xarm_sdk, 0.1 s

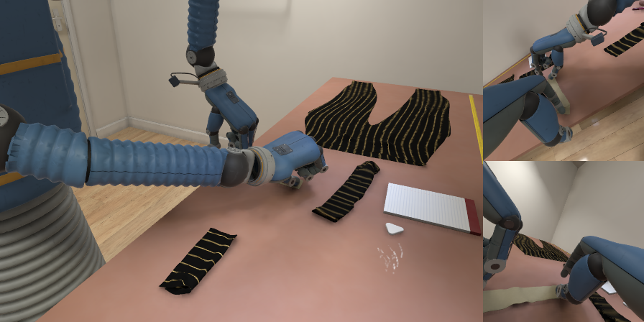R 700 431 38, 10 61 -79, 47 67 57, 10, tips 27 49 198, 29 101 200, 11 70 120, -18 64 107. L 465 424 33, -15 0 -99, -99 0 15, 25, tips 26 -39 198, 28 -110 199, 11 -70 120, -18 -64 107. Camera 952 -403 521, -42 78 -46, 88 47 0
right.set_servo_cartesian([699.8, 431.4, 37.9, 144.0, -12.7, 153.7])
right.set_gripper_position(56)
right.move_thumb(26.9, 49.5, 197.6)
right.move_index(28.7, 100.6, 199.5)
right.move_middle(10.8, 70.3, 119.5)
right.move_ring(-18.4, 64.4, 106.8)
left.set_servo_cartesian([465.1, 423.9, 33.4, 171.2, -0.1, -89.8])
left.set_gripper_position(136)
left.move_thumb(26.1, -39.2, 198.3)
left.move_index(28.0, -109.8, 199.5)
left.move_middle(11.1, -69.6, 119.8)
left.move_ring(-18.2, -64.3, 106.8)

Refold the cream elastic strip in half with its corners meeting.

right.set_servo_cartesian([701.8, 429.7, 33.7, 143.9, -12.3, 153.6])
right.set_gripper_position(123)
right.move_thumb(21.3, 38.1, 199.4)
right.move_index(28.5, 101.0, 199.5)
right.move_middle(10.7, 69.9, 119.1)
right.move_ring(-18.4, 64.3, 106.5)
left.set_servo_cartesian([468.3, 433.2, 34.7, 171.2, -0.1, -89.8])
left.set_gripper_position(137)
left.move_thumb(26.0, -39.5, 198.2)
left.move_index(27.2, -109.0, 199.9)
left.move_middle(11.0, -69.8, 120.0)
left.move_ring(-18.2, -64.2, 106.9)
